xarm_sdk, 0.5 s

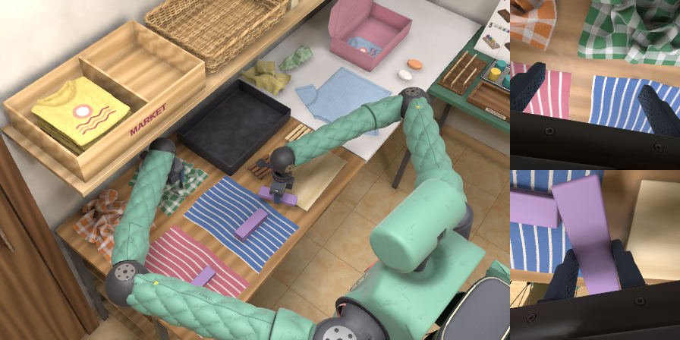R 612 -195 894, 0 0 -100, 41 -91 0, 39. L 896 75 932, 0 0 -100, 0 -100 0, 110. Base. Camera -25 700 2474, 39 -46 -80, -73 -68 4
right.set_servo_cartesian([612.5, -195.5, 893.7, 179.8, 0.1, 24.2])
right.set_gripper_position(304)
left.set_servo_cartesian([896.1, 74.9, 931.6, -179.9, 0.1, 0.0])
left.set_gripper_position(850)
base.move(0.0, 0.0, 0.0)

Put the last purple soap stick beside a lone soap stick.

right.set_servo_cartesian([611.2, -99.6, 894.6, 179.7, 0.0, 43.7])
right.set_gripper_position(234)
left.set_servo_cartesian([895.3, 74.5, 932.5, -179.9, 0.1, 0.0])
